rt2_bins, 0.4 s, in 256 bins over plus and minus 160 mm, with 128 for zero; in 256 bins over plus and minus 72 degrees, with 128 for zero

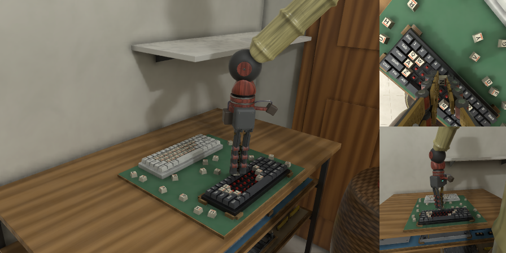R 380 311 78, -1 0 -100, 85 -53 -1, 14. Camera -173 912 512, 73 -57 -37, -61 -79 2

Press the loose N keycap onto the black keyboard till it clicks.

0 119 119 129 128 128 63 235
